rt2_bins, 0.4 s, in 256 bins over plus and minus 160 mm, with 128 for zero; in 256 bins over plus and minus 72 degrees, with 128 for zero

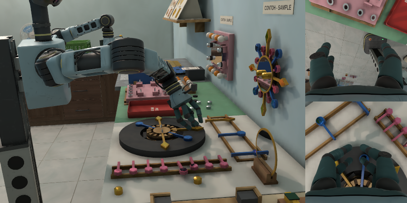R 532 -310 84, 33 -46 -82, -81 -58 0, 17, tips 19 -16 131, 19 16 131, -19 17 131, -19 -17 131. L 382 395 227, 0 0 -100, 0 -100 0, 112, tips 19 66 131, 19 -66 131, -19 -66 131, -19 66 131. Base. Camera 53 -1240 488, 31 90 -29, 94 -34 -4

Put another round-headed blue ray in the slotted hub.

0 206 117 123 128 128 166 217 128 128 128 128 128 128 128 128 128 128 128 128 128 128 128 128 128 128 0 128 128 128 128 128 128 128 128 128 128 128 128 128 128 128
